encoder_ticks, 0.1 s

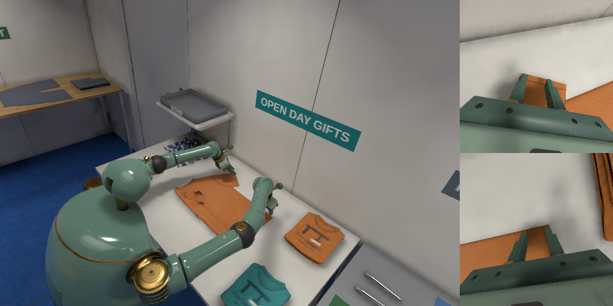R joints 111 13 -96 48 -119 85 9, 767 -144 43, 34 2 -94, 4 -100 0, 36. L joints 98 19 -65 43 92 -70 -168, 826 186 50, 55 -29 -79, -45 -89 1, 36. Torso joints 155. Base. Camera -9 -687 997, 56 61 -56, 76 -65 5
3316,2198,957,2589,689,3015,2153,36,3164,2267,1308,2537,3097,1256,135,36,155,0,0,2048

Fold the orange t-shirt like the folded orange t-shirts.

3294,2185,957,2561,687,2990,2146,36,3157,2241,1312,2490,3090,1280,100,36,155,0,0,2048
